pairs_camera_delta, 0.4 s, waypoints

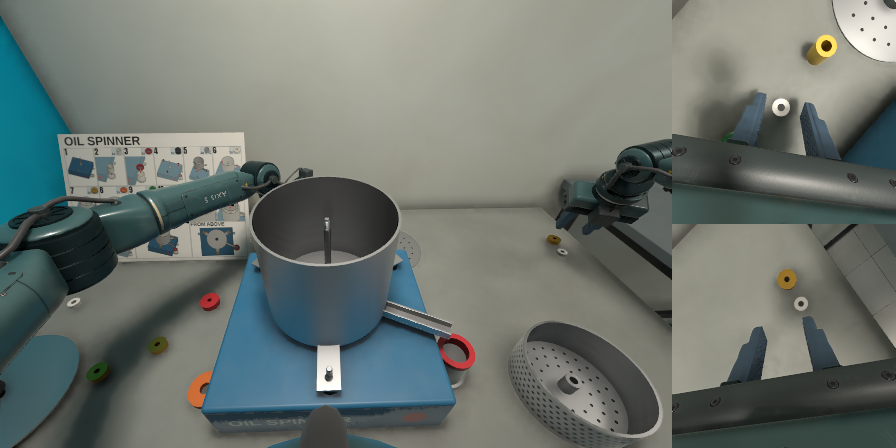R 535 4 610, 16 49 85, 91 25 -32, 40. L -68 25 684, 38 55 74, 52 53 -67, 38. Base. Head -2 38. Camera 486, 0 -79 -62

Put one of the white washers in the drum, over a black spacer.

R: position x=+36 y=+28 z=+50 rotation rx=+2.8 ry=-3.1 rz=-3.8 | L: position x=+0 y=+0 z=+0 | base forward=+0 left=+0 turn_left=+0.0 | head pan=+0.1 tilt=+0.0
